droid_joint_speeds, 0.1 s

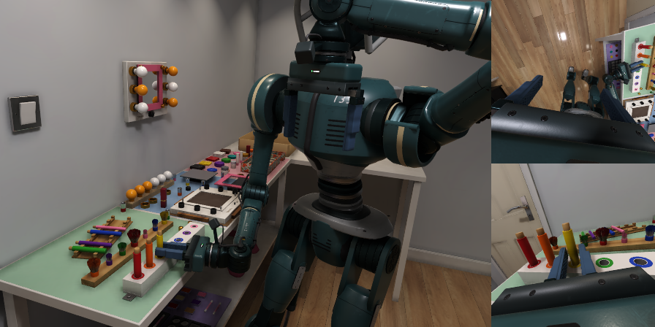R joints -2 8 -38 87 -88 -86 100, 428 -242 61, 67 -74 5, -74 -67 0, 22. L joints 133 43 -102 106 -55 98 -118, 379 173 438, 0 0 -100, 0 -100 0, 110. Torso joints 455. Base. Camera 894 518 556, -68 -68 -27, -71 70 5

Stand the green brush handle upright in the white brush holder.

[-0.14, -0.04, 0.00, 0.61, 0.10, -0.02, -0.54, 0.80, 0.00, 0.00, 0.00, 0.00, 0.00, 0.00, 0.00, 0.00, 0.000, 0.000, 0.000, 0.00]
